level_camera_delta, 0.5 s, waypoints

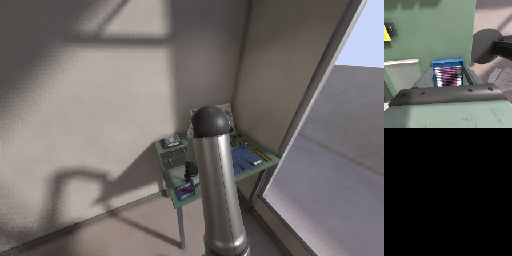R 3 696 465, 0 100 0, 43 0 -90, 75. Base. Camera 718, 0 53 85, 100 0 0

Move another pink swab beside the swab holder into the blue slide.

R493477525500489498500 B500500500
